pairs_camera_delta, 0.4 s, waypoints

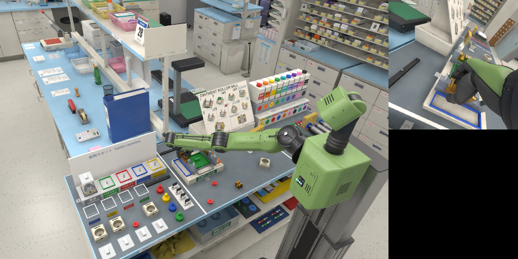R -67 158 1682, -14 73 67, 84 -27 47, 32, tips 15 23 124, 24 70 125, 6 70 125, -10 40 63. Base. Camera 1209, 5 -81 -58

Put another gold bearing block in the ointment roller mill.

position x=+0 y=-3 z=-2 grip=+1 thumb thumb_x=+0 thumb_y=-1 thumb_z=+0 index index_x=+0 index_y=+0 index_z=+0 middle middle_x=+0 middle_y=-1 middle_z=+0 ring ring_x=+0 ring_y=+0 ring_z=+3 | base forward=+0 left=+0 turn_left=+0.0
